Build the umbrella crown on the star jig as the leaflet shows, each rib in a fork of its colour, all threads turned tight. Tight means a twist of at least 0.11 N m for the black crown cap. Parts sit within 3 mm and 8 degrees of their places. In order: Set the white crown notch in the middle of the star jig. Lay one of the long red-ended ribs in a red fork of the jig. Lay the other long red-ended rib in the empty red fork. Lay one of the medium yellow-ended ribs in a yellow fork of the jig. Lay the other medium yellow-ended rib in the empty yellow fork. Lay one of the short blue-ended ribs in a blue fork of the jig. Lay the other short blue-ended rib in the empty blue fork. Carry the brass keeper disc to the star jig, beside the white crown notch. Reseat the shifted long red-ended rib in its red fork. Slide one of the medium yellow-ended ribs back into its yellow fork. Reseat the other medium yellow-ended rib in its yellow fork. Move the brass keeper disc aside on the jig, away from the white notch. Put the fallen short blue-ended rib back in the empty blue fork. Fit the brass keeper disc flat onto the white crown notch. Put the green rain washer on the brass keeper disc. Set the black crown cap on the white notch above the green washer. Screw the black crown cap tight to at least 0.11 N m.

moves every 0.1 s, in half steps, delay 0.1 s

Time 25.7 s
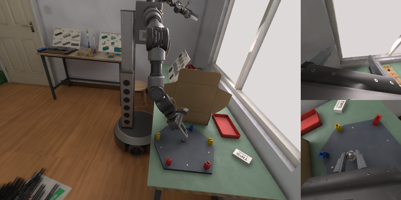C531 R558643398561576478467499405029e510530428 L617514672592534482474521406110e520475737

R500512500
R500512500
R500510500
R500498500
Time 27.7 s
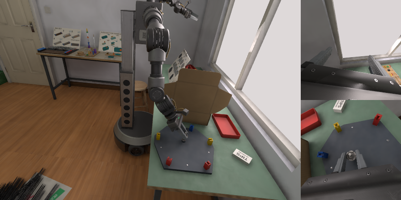C531 R558644398561576478467499405029e510531428 L617514672592534482474521406110e520475737

R500508503
R499512501
R500512500
R500512500
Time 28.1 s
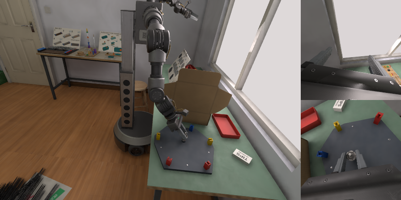C531 R558645398561576478467499406029e511533429 L617514672592534482474521406110e520475737

R500512500
R500510500
hold
R500500500
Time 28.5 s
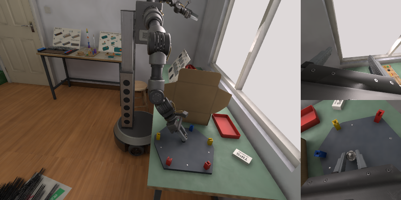C531 R558647398561576478467499405029e511535429 L617514672592534482474521406110e520475737

hold
hold
hold
hold
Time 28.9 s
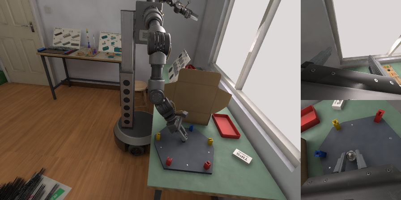C531 R558647398561576478467499405029e511534429 L617514672592534482474521406110e520475737

hold
R500500500500500500512
hold
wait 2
R500494500
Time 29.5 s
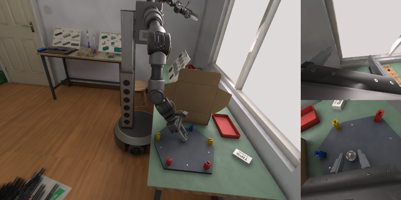C531 R558647398561576478467499405041e511534429 L617514672592534482474521406110e520475737

R500482500
R503464500
R511446497
R525432488499502501477
